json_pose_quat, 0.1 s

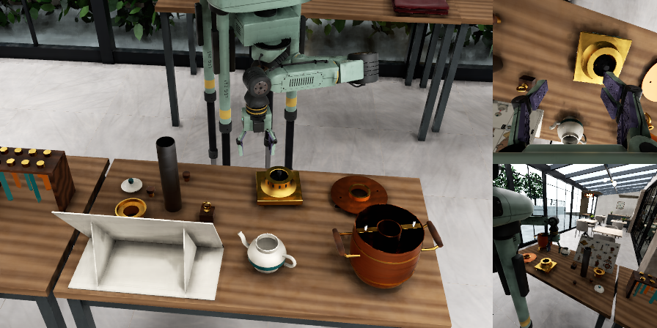R 538 -165 199, 0 0 -100, 17 99 0, 84. Base. Camera 1785 -615 1243, -73 24 -64, 32 95 0
{"arm": {"position": [0.538, -0.165, 0.199], "rotation": [0.001, 0.083, 0.997, 0.001], "gripper": 0.084}, "base": [0.000, 0.000, 0.000]}

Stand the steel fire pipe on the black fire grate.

{"arm": {"position": [0.533, -0.209, 0.230], "rotation": [0.001, 0.083, 0.997, -0.001]}}
